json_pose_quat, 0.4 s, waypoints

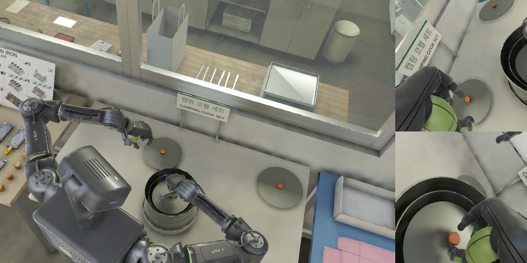R 379 -47 143, 0 -1 -100, 57 82 0, 18, tips 16 24 124, 16 69 125, 7 44 65, -10 42 57, -22 41 52. L 442 152 253, -1 -1 -100, -87 50 0, 21, tips 15 -22 124, 15 -71 125, 6 -44 74, -10 -40 66, -21 -39 59. Base. Camera -200 -408 1441, 56 27 -78, 55 -83 9
{"right": {"position": [0.379, -0.047, 0.143], "rotation": [0.002, 0.297, 0.955, -0.003], "gripper": 0.018, "thumb": [0.016, 0.024, 0.124], "index": [0.016, 0.069, 0.125], "middle": [0.007, 0.044, 0.065], "ring": [-0.010, 0.042, 0.057], "little": [-0.022, 0.041, 0.052]}, "left": {"position": [0.442, 0.152, 0.253], "rotation": [0.004, 0.500, -0.866, 0.002], "gripper": 0.021, "thumb": [0.015, -0.022, 0.124], "index": [0.015, -0.071, 0.125], "middle": [0.006, -0.044, 0.074], "ring": [-0.010, -0.040, 0.066], "little": [-0.021, -0.039, 0.059]}, "base": [0.000, 0.000, 0.000]}

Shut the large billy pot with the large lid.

{"right": {"position": [0.379, -0.047, 0.147], "gripper": 0.021, "thumb": [0.015, 0.022, 0.124], "index": [0.015, 0.071, 0.125], "middle": [0.007, 0.043, 0.073], "ring": [-0.010, 0.040, 0.062], "little": [-0.021, 0.040, 0.058]}, "left": {"position": [0.442, 0.151, 0.253], "rotation": [0.004, 0.497, -0.868, 0.002], "middle": [0.006, -0.043, 0.073]}}
